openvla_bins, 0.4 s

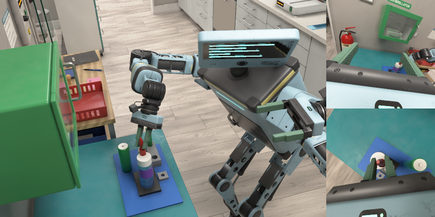R -81 135 1265, -22 97 7, -86 -23 45, 21. L 279 38 893, -98 17 -1, -11 -59 80, 110. Base. Camera 1039, -7 -82 -57

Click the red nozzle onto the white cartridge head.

129 125 127 128 128 128 81 128 128 128 128 128 128 255 128 128 128
